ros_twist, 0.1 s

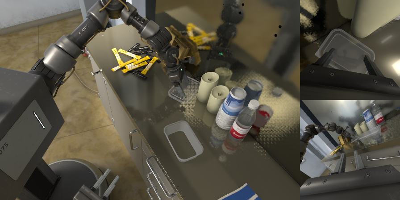R 420 -5 95, 26 97 0, 90 -24 -37, 26. L 577 530 24, 45 0 -89, 1 -100 0, 90. Camera 615 -240 821, -17 62 -77, 96 27 0

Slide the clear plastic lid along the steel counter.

right_twist: {linear: {x: -0.050, y: 0.140, z: -0.052}, angular: {x: 0.30, y: 0.60, z: -0.10}}
right_gripper: {position: 0.026}
left_twist: {linear: {x: -0.004, y: -0.001, z: -0.015}, angular: {x: 0.00, y: 0.00, z: 0.00}}
left_gripper: {position: 0.090}
